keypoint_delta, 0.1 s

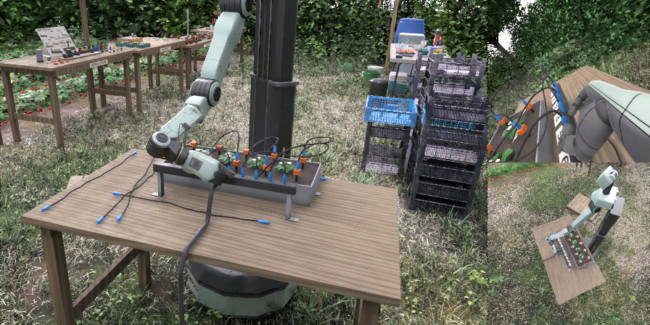R -36 602 1376, 64 51 57, 63 8 -77, 9, tips 22 35 128, 24 75 130, 8 53 80, -13 50 71. Base. Camera 1507, 1 38 93, 100 -3 0

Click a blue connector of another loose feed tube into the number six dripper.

R484490485498500504503501497t500499501i499502501m500500507r500499506 B500500500
